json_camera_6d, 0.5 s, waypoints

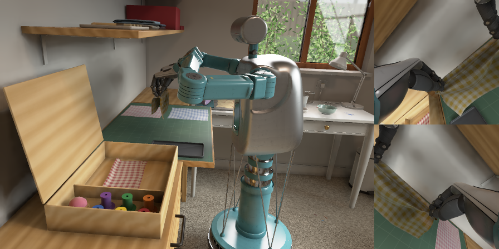R -120 -200 1459, -30 90 33, -95 -30 -4, 0, tips 15 38 125, 24 49 125, 5 49 125. L -132 -140 1280, -30 90 32, 95 30 4, 0, tips 16 -41 126, 24 -46 124, 8 -50 126. Base. Camera 532, 4 -95 -32
{"right": {"position": [-0.120, -0.200, 1.459], "rotation": [-0.063, 0.322, -0.945, -0.952, -0.303, -0.040], "gripper": 0.000, "thumb": [0.015, 0.038, 0.125], "index": [0.024, 0.049, 0.125], "middle": [0.005, 0.049, 0.125]}, "left": {"position": [-0.132, -0.140, 1.280], "rotation": [0.066, -0.320, 0.945, 0.952, 0.303, 0.036], "gripper": 0.000, "thumb": [0.016, -0.041, 0.126], "index": [0.024, -0.046, 0.124], "middle": [0.008, -0.050, 0.126]}, "base": [0.000, 0.000, 0.000]}

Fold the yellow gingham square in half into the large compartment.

{"right": {"position": [-0.120, -0.200, 1.459], "rotation": [-0.062, 0.320, -0.945, -0.955, -0.296, -0.037], "gripper": 0.000, "thumb": [0.017, 0.058, 0.118], "index": [0.021, 0.039, 0.122], "middle": [0.006, 0.043, 0.122]}, "left": {"position": [-0.133, -0.139, 1.280], "rotation": [0.066, -0.320, 0.945, 0.952, 0.304, 0.036], "gripper": 0.000, "thumb": [0.017, -0.063, 0.118], "index": [0.021, -0.040, 0.121], "middle": [0.005, -0.041, 0.121]}, "base": [-0.001, 0.147, -0.001]}
